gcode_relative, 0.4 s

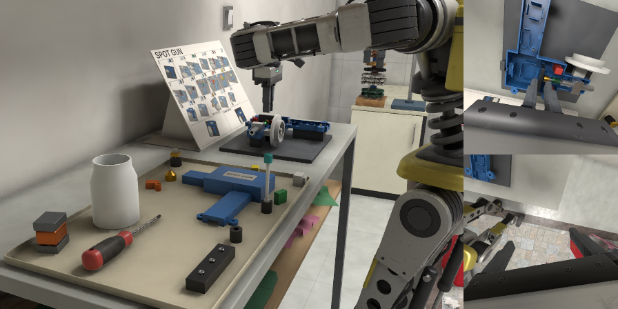R 330 -309 221, 0 0 -100, 71 -71 0, 110. L 485 9 102, 0 -1 -100, -34 94 0, 15. Base. Camera -328 1050 391, 64 -70 -31, -74 -68 1

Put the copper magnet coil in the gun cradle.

T2 G91 G1 X-12.2 Y68.4 Z26.7 A0.6 B-1.1 C17.8 S61.3
